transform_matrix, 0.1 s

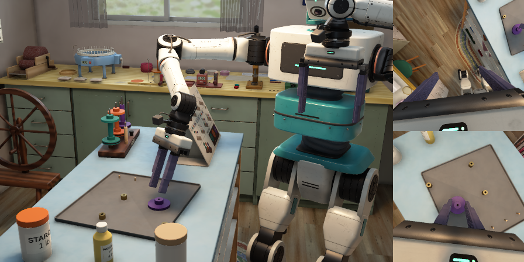R 548 -281 824, 36 -10 -93, -28 -96 0, 40. L 410 162 1100, 0 0 -100, 0 -100 0, 128. Base. Camera 1489 536 1419, -77 -55 -32, -59 81 1
right matrix: 0.892 -0.276 0.357 0.548 -0.257 -0.961 -0.101 -0.281 0.371 -0.001 -0.929 0.824; gripper: 0.040
left matrix: 1.000 0.001 -0.001 0.410 0.001 -1.000 0.000 0.162 -0.001 0.000 -1.000 1.100; gripper: 0.128
base: 0.000 0.000 0.000

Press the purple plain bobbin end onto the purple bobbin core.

left matrix: 1.000 0.001 0.000 0.410 0.001 -1.000 -0.001 0.161 0.000 0.001 -1.000 1.101
